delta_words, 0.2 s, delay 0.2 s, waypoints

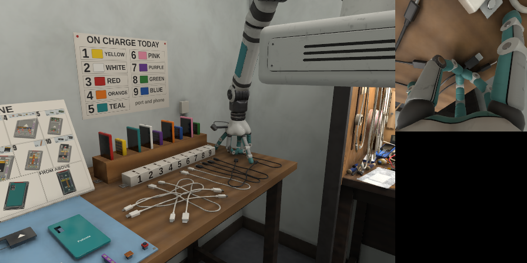R 163 346 1056, 2 100 6, 80 -5 60, 0, tips 0 -8 134, 101 -33 139, 4 5 135, -6 4 134, -108 -35 133. Base. Camera 354, 0 23 97, 100 1 0

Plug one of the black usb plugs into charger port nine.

R up 58 tipaway 0 open 6t500518482i490503505m489486485r513487485l509503506 B500500500
